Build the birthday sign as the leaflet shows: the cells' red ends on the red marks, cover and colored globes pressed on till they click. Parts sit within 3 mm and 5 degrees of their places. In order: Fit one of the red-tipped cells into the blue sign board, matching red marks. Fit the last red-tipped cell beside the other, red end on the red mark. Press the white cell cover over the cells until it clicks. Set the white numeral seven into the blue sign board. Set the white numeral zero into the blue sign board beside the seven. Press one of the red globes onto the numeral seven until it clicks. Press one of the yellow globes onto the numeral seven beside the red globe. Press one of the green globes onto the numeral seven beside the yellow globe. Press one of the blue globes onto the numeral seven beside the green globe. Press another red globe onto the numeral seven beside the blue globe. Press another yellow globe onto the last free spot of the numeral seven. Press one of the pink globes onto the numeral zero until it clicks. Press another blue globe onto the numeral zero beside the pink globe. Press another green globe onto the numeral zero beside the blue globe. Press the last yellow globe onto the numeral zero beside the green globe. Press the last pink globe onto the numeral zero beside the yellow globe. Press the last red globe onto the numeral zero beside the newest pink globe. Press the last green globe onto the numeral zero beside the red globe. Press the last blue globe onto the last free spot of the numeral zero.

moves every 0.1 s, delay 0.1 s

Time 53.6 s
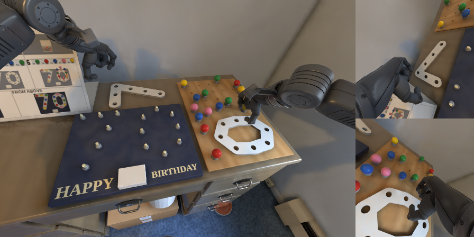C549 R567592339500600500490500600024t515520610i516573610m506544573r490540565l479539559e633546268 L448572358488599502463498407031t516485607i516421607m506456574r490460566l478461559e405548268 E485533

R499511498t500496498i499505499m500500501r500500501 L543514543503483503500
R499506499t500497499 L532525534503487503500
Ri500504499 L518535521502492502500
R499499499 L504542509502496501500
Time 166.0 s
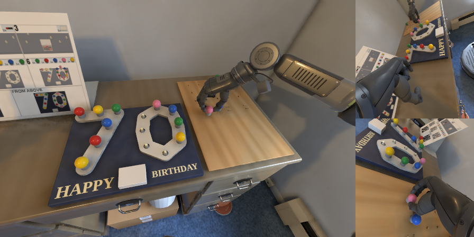C549 R538591345500600500400500509021t515527624i523564625m506563625r490540561l479539555e617548291 L401565278500600500427500431032t516485608i516421609m506456574r490460566l479461559e371550195 E485533

R482462478500498500500r500501497l500501498e496484502
R471471465500496500500e495486503
R463484456500495499500e494489504
R461495453500495500500t500512498m500493498r500501499l500501499e492493506
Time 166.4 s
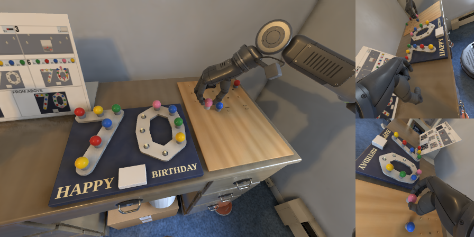C549 R531577338500600501400500506021t515527624i523564625m506563625r490541558l478540553e615543292 L401565278500600500427500431032t516485608i516421609m506456574r490460566l479461559e371550195 E485533

R460499451499494500500t500511498m500494498
R460500451499494500500t500512497m500493498r500501499l500501499
R460499451500495501500m500494498r499501499
R462501453500495501500r499501499e479491514
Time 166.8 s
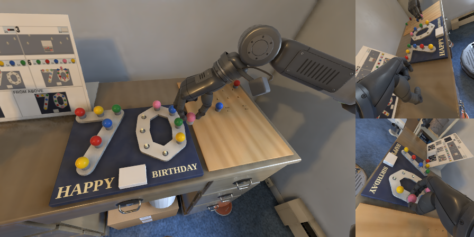C548 R516576319501600500400501498021t515527624i523564625m506563625r490541557l478541552e611541295 L401565278500600500427500431032t516485608i516421609m506456574r490460566l479461559e371550196 E485533

R468507460500495501500t501512497r500501499
R476514469t501513496i500494498m500493497
R487515482499498501500t501514496m500492497
R496514492t501515496i499493498
